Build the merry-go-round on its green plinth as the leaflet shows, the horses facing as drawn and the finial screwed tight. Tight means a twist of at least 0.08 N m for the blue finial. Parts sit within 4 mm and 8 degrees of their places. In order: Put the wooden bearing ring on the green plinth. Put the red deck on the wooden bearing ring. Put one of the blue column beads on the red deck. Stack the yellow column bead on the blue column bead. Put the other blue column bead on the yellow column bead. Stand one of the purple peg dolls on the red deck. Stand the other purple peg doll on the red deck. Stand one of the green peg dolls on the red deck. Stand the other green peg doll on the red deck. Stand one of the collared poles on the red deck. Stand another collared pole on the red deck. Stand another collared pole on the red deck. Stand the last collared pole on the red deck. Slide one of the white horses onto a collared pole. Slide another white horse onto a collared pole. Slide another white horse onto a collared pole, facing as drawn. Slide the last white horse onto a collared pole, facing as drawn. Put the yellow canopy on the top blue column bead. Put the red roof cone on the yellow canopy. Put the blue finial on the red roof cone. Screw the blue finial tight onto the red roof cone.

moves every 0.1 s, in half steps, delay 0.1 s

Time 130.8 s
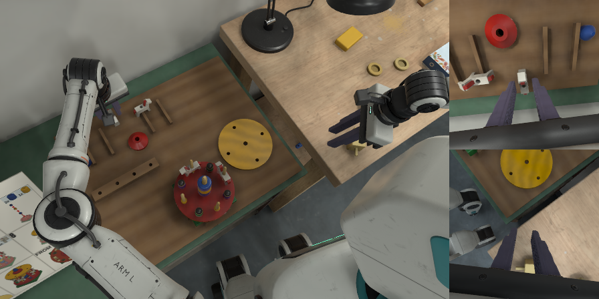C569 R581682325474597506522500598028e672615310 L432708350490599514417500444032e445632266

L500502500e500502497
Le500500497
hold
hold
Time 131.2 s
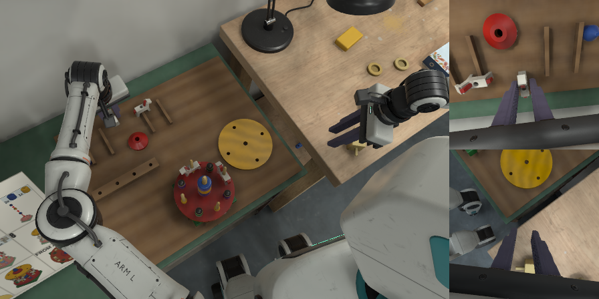C569 R581682325474596506522500598028e672616310 L432709350490598514417500444015e445633266

hold
L500496500
L501472499
L504442499500498500500
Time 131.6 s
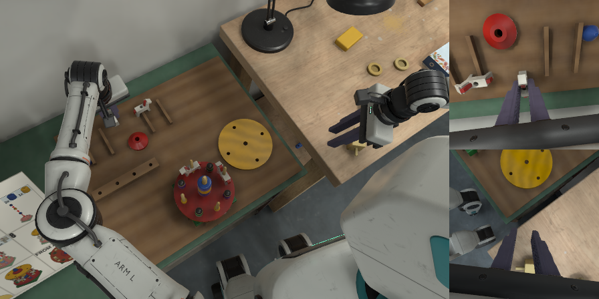C569 R581682325474597506522500598028e672616310 L432709350490599514417500444015e445633266

L513406490500492500500
L523382477500484500500
L544382459500474500500
L564398442499464499500e484446462
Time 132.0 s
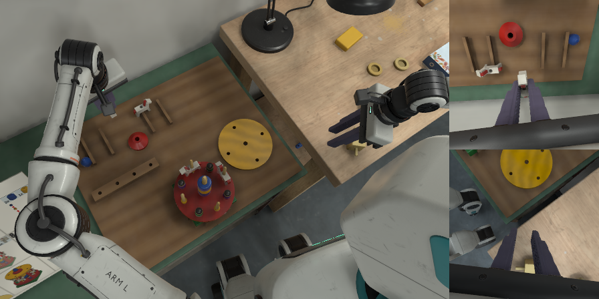C569 R581682325474597506522500598028e672616310 L436687347489598514423500437015e443624263

L579422426499452499500e486454463
L592444414497444497500e489464466
L598462408497442497500
L600470405496440499500
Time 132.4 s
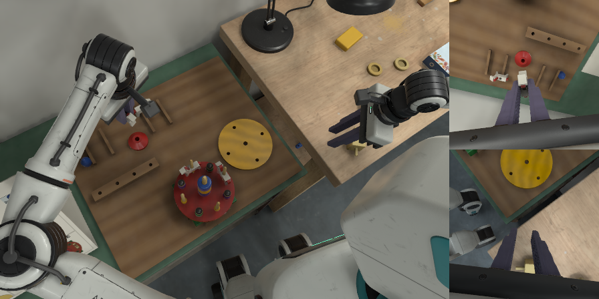C569 R581682325474597506522500598028e672615310 L454671330484598510451501413015e439615254

L602474407496438499500
L605474407497438497500e510472501
L603474405497440497500e516464504
L605472404497440497500e520462508
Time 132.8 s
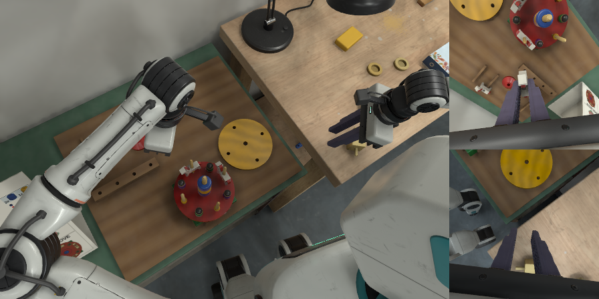C569 R581682325474597506522500598028e672615310 L476665310482598502495502400015e440609251

L606474405497438497500e525458514
L603482408496440499500e530456518
L592520417496446499500
L578558431497456497500
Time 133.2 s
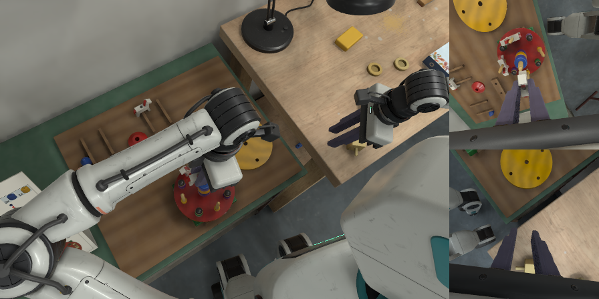C569 R581682325474597506522500598028e672615310 L498661290483598495538502408015e445600254

L548572458497472497500
L521564482
L506540494
L501514499
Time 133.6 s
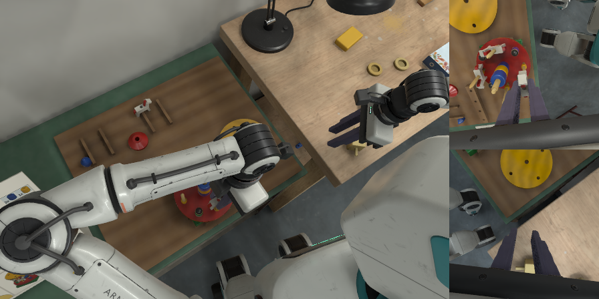C569 R581682325474597506522500598028e672615310 L507674282484598491553500415015e448601259

hold
hold
hold
L501502499
L501506499
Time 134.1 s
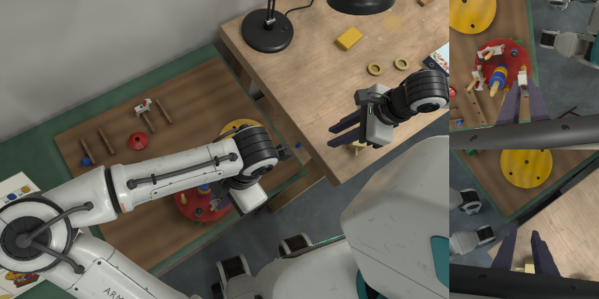C569 R581682325474597506522500598028e672615310 L507675282485598491553500415015e448602260

L500510500
L500510500
L500512500
L500512500
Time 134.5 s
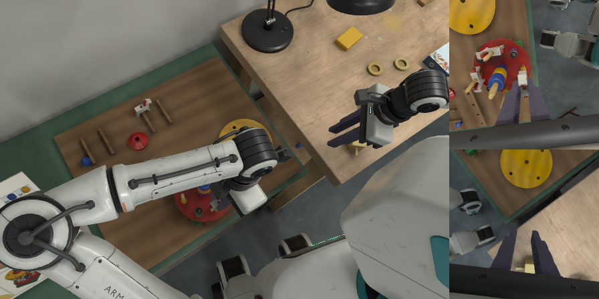C569 R581682325474597506522500598028e672615310 L507677282485598491553500415015e448603260

L500512500
L500508500
hold
hold
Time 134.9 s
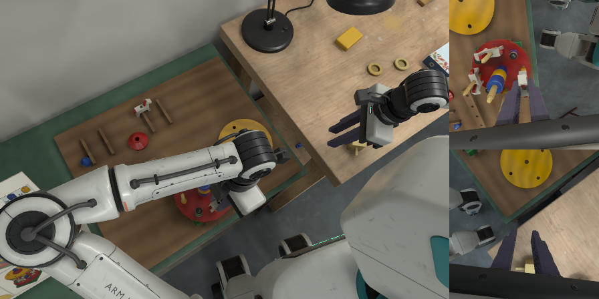C569 R581682325474597506522500598028e672615310 L507679282485598491553500415015e448604261

L500522500e499504501
L500544500e500514508
L500556500e496524513
L500558500e501524516
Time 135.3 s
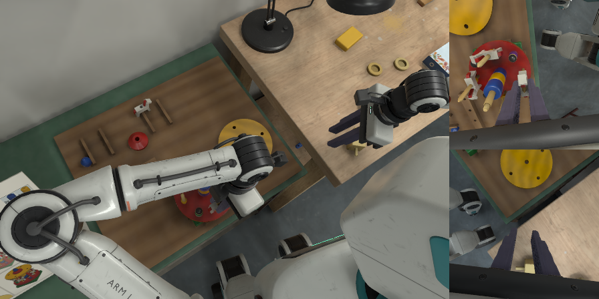C569 R581682325474597506522500598028e672616310 L507686282485598491553500415015e448606262

L500544500e499520510
L500526500501498499510
L501512499
L500502500500500500500
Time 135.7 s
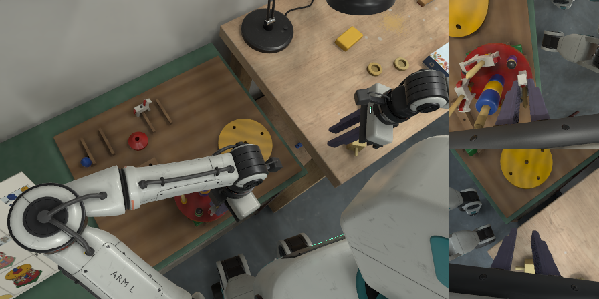C569 R581682325474597506522500598028e672616310 L507694282486599491554500416015e448610264

hold
hold
hold
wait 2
L500472500
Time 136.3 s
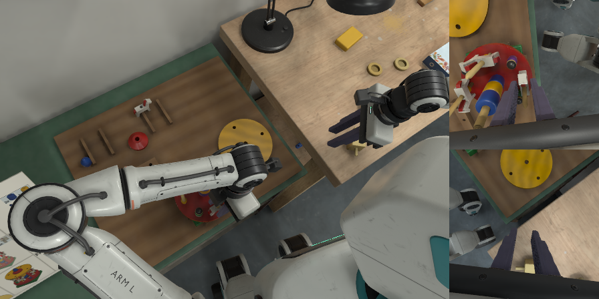C569 R581682325474597506522500598028e672616310 L507694282485598491554500416025e448611264

L500440500
L500406500
L499380501500500500507e503444469
L490372516501500499500e503448466
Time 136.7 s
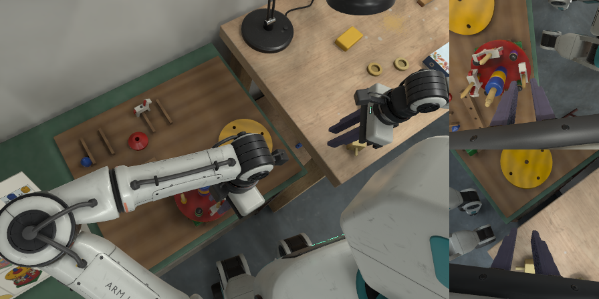C569 R581682325474597506522500598028e672616310 L507678282486599491554500416025e447605261

L477388531500500497500e497466469
L455448562501500493500e484504479
L434510592506498492500e473536487
L425546603507498490500e473550496
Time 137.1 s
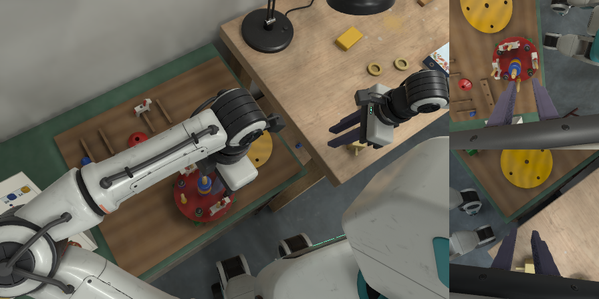C569 R581682325474596506522500598028e672615310 L500661292490599493554500416032e446599254

L425558603508500489500e477552500
L425562603510500490500e484546504
L425564603510498490500e492542511
L425564603510498490500e499538518
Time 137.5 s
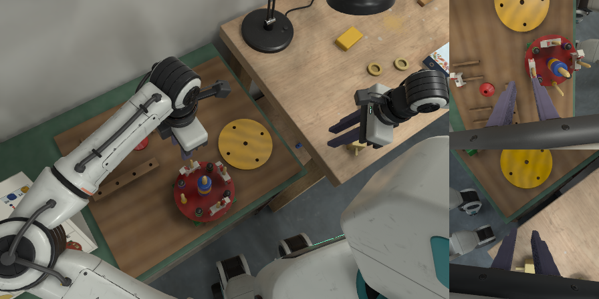C569 R581682325474596506522500598028e672615310 L484673314499600498554499416032e441609254

L425564603510500490500
L424564602508500492500
L425564600508498492500
L431560595510498493500
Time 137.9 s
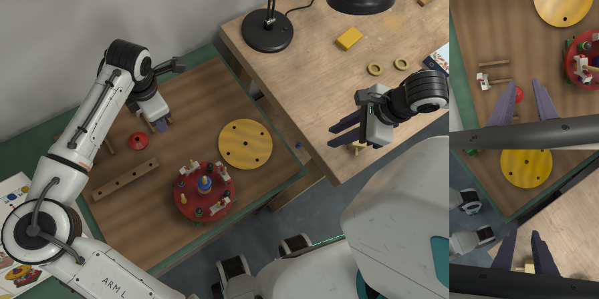C569 R581682325474597506522500597028e672615310 L468686336508600503555498416032e443618261

L435554588510498493500
L445548575508500494500
L455540562507500496500
L470526541
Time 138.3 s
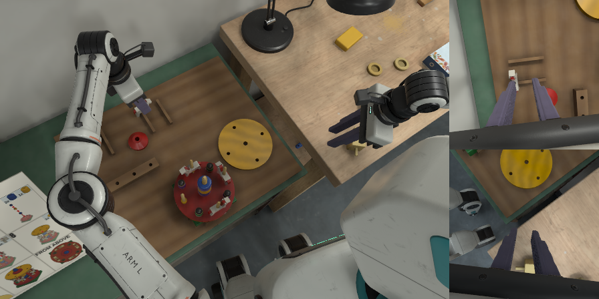C569 R581682325475597506522500597028e672615310 L455696354515599508555498416032e451627272

hold
hold
hold
hold
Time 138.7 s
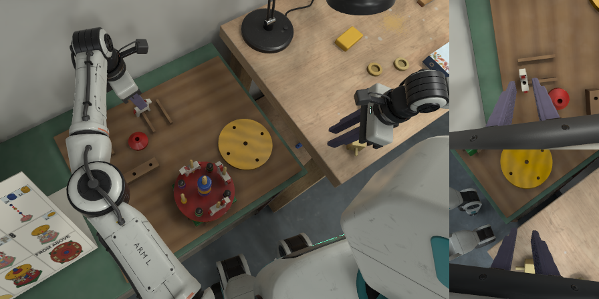C569 R581682325474597506522500598028e672615310 L453698357515598509555499417032e456630277

hold
Re500502500 L499522499e494502494
L500542497
L500550497
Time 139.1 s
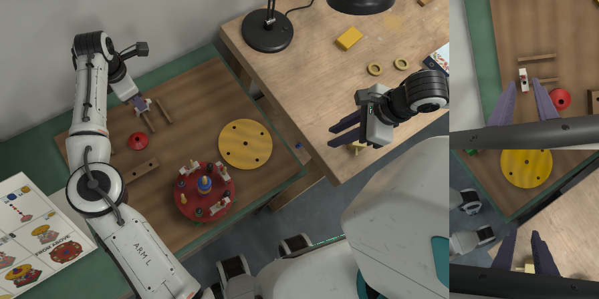C569 R581682325474597506522500598028e672616310 L453701357514599509555500417032e456630277

L500544500
L500528500
L500512500503500500477
hold
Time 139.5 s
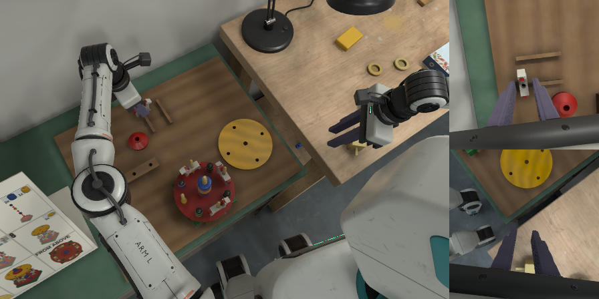C569 R581682325474597506522500598028e672616310 L453709357515599509555500417032e456635277

hold
hold
hold
hold
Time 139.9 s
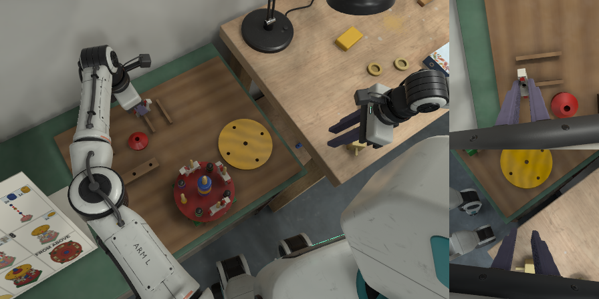C569 R581682325474597506522500598028e672616310 L453710357514598510555500417015e455635276

L500496500
L503476497500502500500
L507454487500508500500
L520442458499526499500
L535442431499546499500e450462448
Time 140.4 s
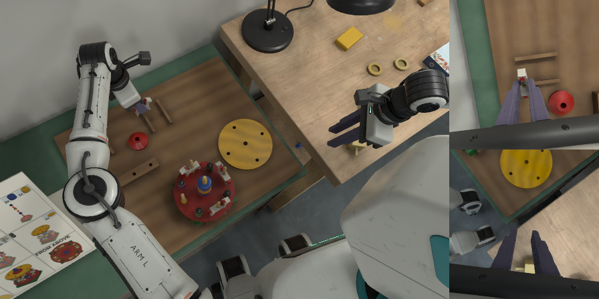C569 R581682325474597506522500598028e672616310 L453704356514598510553501415015e453632275

L544442411499558499500e448462434
L549440397499566499500e452468432
L552440391497570500500
L554440390497572500500
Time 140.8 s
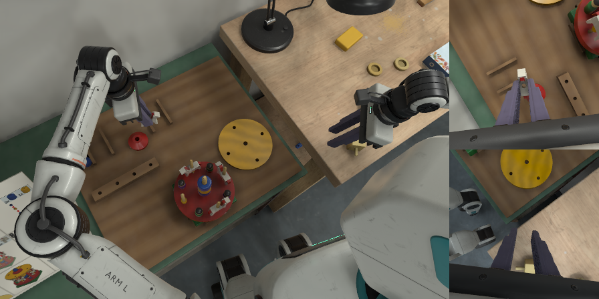C569 R581682325474596506522500598028e672616310 L462691338517599504515501401015e442624260

L552440391496572499500
L552440391496572499500e482480453
L552440391497570497500e486478458
L551440390497570497500e490480465
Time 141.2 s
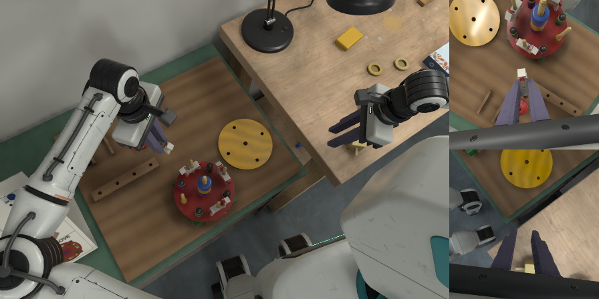C569 R581682325474597505522500598028e672616310 L474678314515599495462501408015e436620248

L549456394496570499500
L545478401497566500500
L533510431496546499500
L516540467496522499500
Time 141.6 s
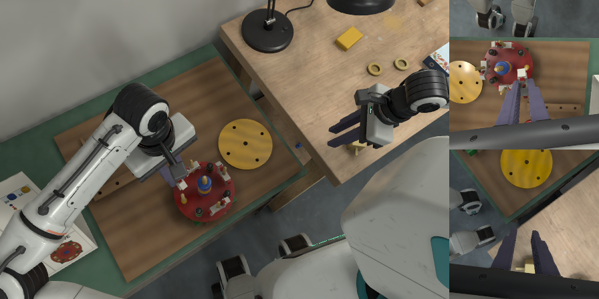C569 R581682325474597506522500598028e672616310 L484669291510599488421500439015e433618241

L506538489497508497500
L500516497
L500502500
hold
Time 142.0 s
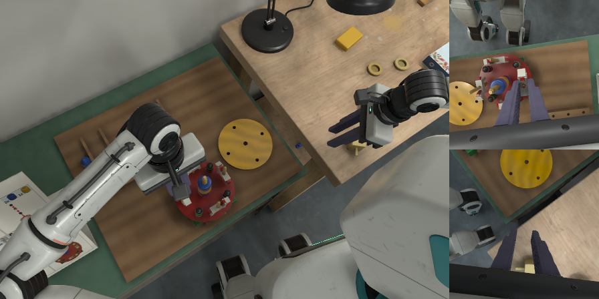C569 R581682325474597506522500598028e672616310 L486675287510598485415500447015e432620239

hold
L501500501500500500492
L500500503
L499504504
L499508501
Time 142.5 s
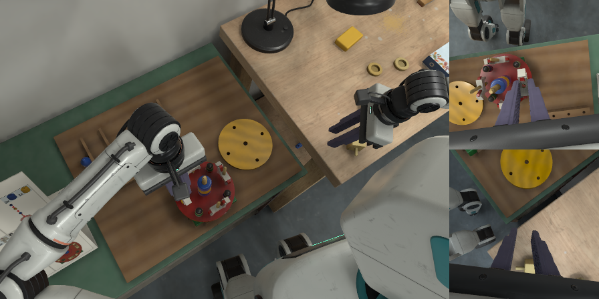C569 R581682325474597506522500598028e672616310 L486675287510598485415500447015e432620240

L500510500
L500512500
L500512500
L500512500
